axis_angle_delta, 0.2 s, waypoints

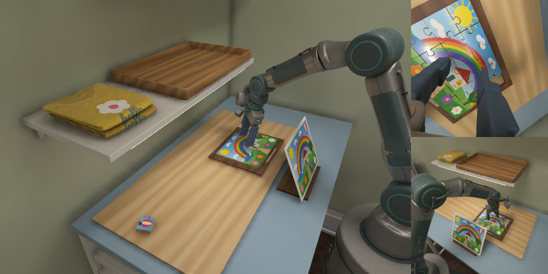R 634 -31 74, 27 2 -96, 83 -52 22, 57. Base. Camera 45 783 694, 60 -59 -54, -71 -70 -1

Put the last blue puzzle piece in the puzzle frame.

position: -0.7 4.6 0.1; rotation: -0.30 0.02 0.95 22.5
base: 0.0 0.0 0.0
